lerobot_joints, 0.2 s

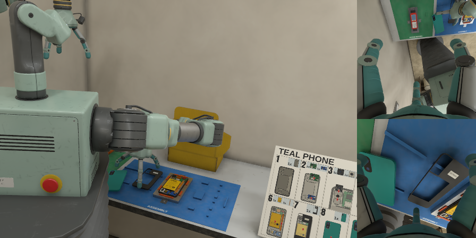R joints 69 49 -83 111 -136 99 -35, 451 -231 21, 2 7 -100, -40 -91 -7, 142, tips 0 -101 134, 87 50 134, -87 50 135. L joints 135 11 -99 65 -101 137 -84, 466 46 494, 0 0 -100, 0 -100 0, 142, tips 0 82 147, 71 -41 147, -71 -41 147. Torso joints 355. Base. Camera -669 -278 666, 94 -9 -33, -7 -100 7
{"right_j1.pos": 68.6, "right_j2.pos": 49.5, "right_j3.pos": -83.1, "right_j4.pos": 111.2, "right_j5.pos": -136.1, "right_j6.pos": 98.6, "right_j7.pos": -35.0, "right_grip.pos": 100, "right_thumb_x.pos": 0.0, "right_thumb_y.pos": -101.0, "right_thumb_z.pos": 133.7, "right_index_x.pos": 87.3, "right_index_y.pos": 50.4, "right_index_z.pos": 134.1, "right_middle_x.pos": -87.4, "right_middle_y.pos": 50.0, "right_middle_z.pos": 134.5, "left_j1.pos": 134.7, "left_j2.pos": 10.6, "left_j3.pos": -99.0, "left_j4.pos": 65.4, "left_j5.pos": -101.4, "left_j6.pos": 137.4, "left_j7.pos": -84.2, "left_grip.pos": 100, "left_thumb_x.pos": 0.0, "left_thumb_y.pos": 82.0, "left_thumb_z.pos": 146.6, "left_index_x.pos": 71.1, "left_index_y.pos": -41.0, "left_index_z.pos": 146.5, "left_middle_x.pos": -71.1, "left_middle_y.pos": -41.0, "left_middle_z.pos": 146.5, "t1.pos": 355.3, "forward.pos": 0.0, "left.pos": 0.0, "turn_left.pos": 0.0}

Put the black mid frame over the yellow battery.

{"right_j1.pos": 67.6, "right_j2.pos": 49.3, "right_j3.pos": -83.2, "right_j4.pos": 110.4, "right_j5.pos": -136.3, "right_j6.pos": 97.6, "right_j7.pos": -35.1, "right_grip.pos": 100, "right_thumb_x.pos": 0.0, "right_thumb_y.pos": -100.8, "right_thumb_z.pos": 133.3, "right_index_x.pos": 87.2, "right_index_y.pos": 50.9, "right_index_z.pos": 134.7, "right_middle_x.pos": -87.8, "right_middle_y.pos": 50.1, "right_middle_z.pos": 134.3, "left_j1.pos": 134.7, "left_j2.pos": 10.6, "left_j3.pos": -99.0, "left_j4.pos": 65.4, "left_j5.pos": -101.4, "left_j6.pos": 137.4, "left_j7.pos": -84.2, "left_grip.pos": 100, "left_thumb_x.pos": 0.0, "left_thumb_y.pos": 82.0, "left_thumb_z.pos": 146.6, "left_index_x.pos": 71.1, "left_index_y.pos": -41.0, "left_index_z.pos": 146.5, "left_middle_x.pos": -71.1, "left_middle_y.pos": -41.0, "left_middle_z.pos": 146.5, "t1.pos": 355.3, "forward.pos": 0.0, "left.pos": 0.1, "turn_left.pos": 0.0}
